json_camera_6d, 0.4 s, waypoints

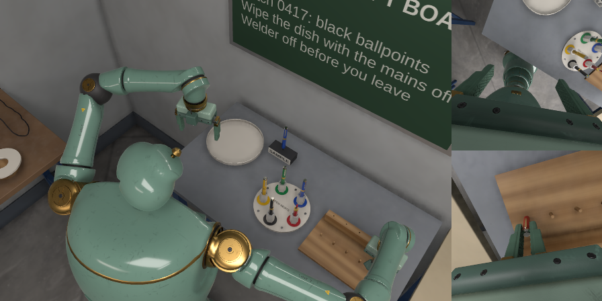R 484 369 1284, 3 61 79, -76 -51 42, 12. L -84 -61 1270, 3 61 79, 93 27 -24, 110. Base. Camera 2166, -3 -61 -79
{"right": {"position": [0.484, 0.369, 1.284], "rotation": [-0.655, 0.609, -0.448, -0.755, -0.506, 0.417], "gripper": 0.012}, "left": {"position": [-0.084, -0.061, 1.270], "rotation": [0.358, -0.745, 0.563, 0.933, 0.268, -0.239], "gripper": 0.110}, "base": [0.000, 0.000, 0.000]}

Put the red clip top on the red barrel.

{"right": {"position": [0.470, 0.339, 1.261], "rotation": [-0.559, 0.666, -0.494, -0.829, -0.429, 0.360], "gripper": 0.000}, "left": {"position": [-0.084, -0.061, 1.270], "rotation": [0.358, -0.745, 0.563, 0.933, 0.268, -0.240], "gripper": 0.110}, "base": [0.000, 0.000, 0.000]}
